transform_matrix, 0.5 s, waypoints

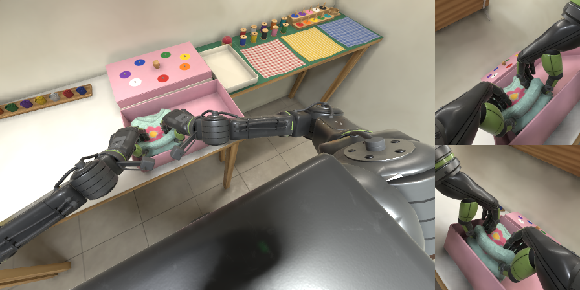R 434 -42 77, 26 25 -93, 89 30 34, 27, tips 15 25 124, 21 68 125, 4 67 125, -13 68 122, -27 70 109. L 439 48 75, 26 -23 -94, -90 30 -33, 27, tips 15 -25 124, 21 -67 125, 4 -67 125, -13 -67 122, -28 -70 109. Base. Head -27 60. Camera 81 -31 568, 44 -23 -87, -46 -89 0
right matrix: -0.368 0.891 0.265 0.434 0.918 0.304 0.253 -0.042 0.145 0.337 -0.930 0.077; gripper: 0.027; thumb: 0.015 0.025 0.124; index: 0.021 0.068 0.125; middle: 0.004 0.067 0.125; ring: -0.013 0.068 0.122; little: -0.027 0.070 0.109
left matrix: -0.358 -0.895 0.265 0.439 -0.925 0.301 -0.232 0.048 0.128 -0.328 -0.936 0.075; gripper: 0.027; thumb: 0.015 -0.025 0.124; index: 0.021 -0.067 0.125; middle: 0.004 -0.067 0.125; ring: -0.013 -0.067 0.122; little: -0.028 -0.070 0.109
base: 0.000 0.000 0.000
head: -0.479 1.052

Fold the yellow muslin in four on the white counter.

right matrix: -0.356 0.901 0.246 0.429 0.922 0.297 0.247 -0.043 0.149 0.315 -0.937 0.091; gripper: 0.030; thumb: 0.015 0.024 0.124; index: 0.021 0.069 0.125; middle: 0.004 0.069 0.125; ring: -0.013 0.070 0.122; little: -0.027 0.071 0.109
left matrix: -0.343 -0.908 0.241 0.435 -0.929 0.291 -0.227 0.048 0.136 -0.302 -0.944 0.089; gripper: 0.030; thumb: 0.015 -0.024 0.124; index: 0.021 -0.069 0.125; middle: 0.004 -0.069 0.125; ring: -0.013 -0.069 0.122; little: -0.027 -0.072 0.109
